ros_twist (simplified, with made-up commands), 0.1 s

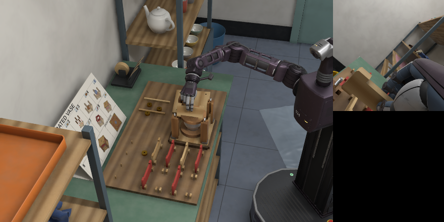R 594 -181 217, 24 34 -91, 56 72 42, 3, tips 12 31 105, 20 47 105, 4 47 105, -8 36 47, -18 35 42. Base. Camera 1174 1102 1468, -25 -70 -67, -93 37 -4

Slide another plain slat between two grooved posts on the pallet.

twist: {linear: {x: 0.001, y: -0.003, z: -0.021}, angular: {x: -0.03, y: 0.04, z: -0.03}}
gripper: {position: 0.000}
thumb: {thumb_x: 0.000, thumb_y: 0.000, thumb_z: 0.000}
index: {index_x: 0.000, index_y: 0.000, index_z: 0.000}
middle: {middle_x: 0.000, middle_y: 0.000, middle_z: 0.000}
ring: {ring_x: 0.000, ring_y: 0.000, ring_z: 0.000}
little: {little_x: 0.000, little_y: 0.000, little_z: 0.000}
cmd_vel: {linear: {x: 0.000, y: 0.000}, angular: {z: 0.00}}
